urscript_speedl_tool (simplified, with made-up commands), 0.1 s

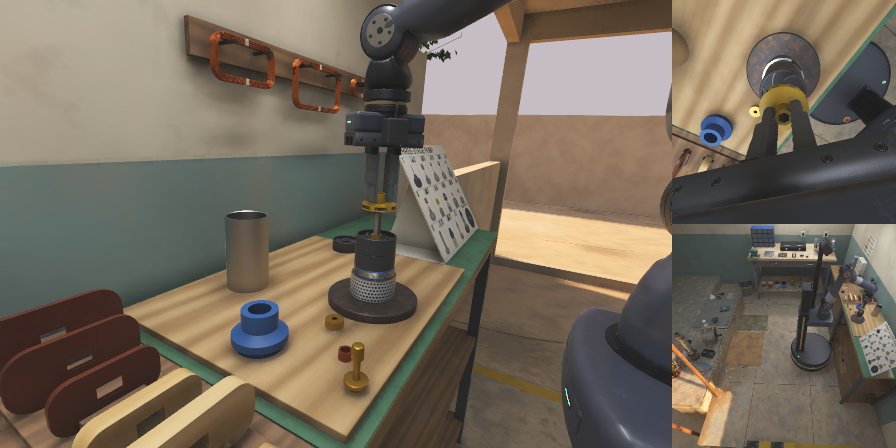R 73 86 535, 0 100 0, 95 0 30, 17. Base. Camera 281, 1 25 97, 100 -4 0

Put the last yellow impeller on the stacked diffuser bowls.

speedl(in_tool([0.002, -0.003, 0.072, 0.00, 0.00, 0.00]), a=5)
rq_move(230)
set_base([0.000, 0.000, 0.00])
